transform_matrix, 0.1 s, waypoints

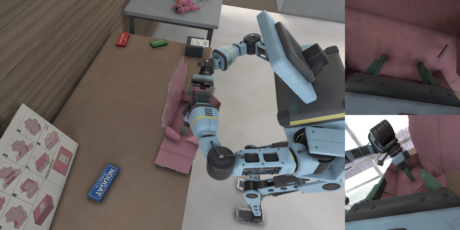R 520 -105 877, 10 99 -6, 98 -11 -18, 91. L 551 41 796, 18 -2 -98, 12 99 0, 86. Base. Camera 525 801 1762, 8 -64 -77, -98 -20 6
right matrix: 0.190 0.977 0.099 0.520 0.041 -0.109 0.993 -0.105 0.981 -0.184 -0.060 0.877; gripper: 0.091
left matrix: -0.975 0.124 0.184 0.551 0.122 0.992 -0.023 0.041 -0.185 0.000 -0.983 0.796; gripper: 0.086
base: 0.000 0.000 0.000

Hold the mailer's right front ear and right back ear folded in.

right matrix: 0.164 0.981 0.101 0.527 0.049 -0.110 0.993 -0.106 0.985 -0.157 -0.066 0.869; gripper: 0.071
left matrix: -0.978 0.109 0.175 0.551 0.108 0.994 -0.014 0.042 -0.176 0.005 -0.984 0.777
